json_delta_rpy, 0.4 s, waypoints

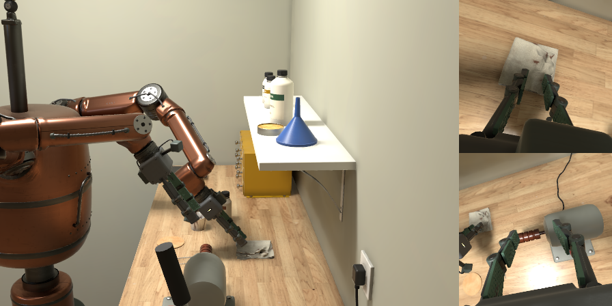R 568 -390 273, 57 0 -82, 0 -100 0, 69. L 705 -109 56, 64 0 -77, 0 -100 0, 30. Camera 649 -1678 811, 1 96 -28, 100 -2 -1

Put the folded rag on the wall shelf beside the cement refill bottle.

{"right": {"position": {"x": 0.1, "y": -0.2, "z": -0.1}}, "left": {"position": {"x": -2.2, "y": 3.9, "z": -26.4}, "rotation": {"roll": -0.1, "pitch": -0.5, "yaw": -0.1}, "grip": 0.16}}
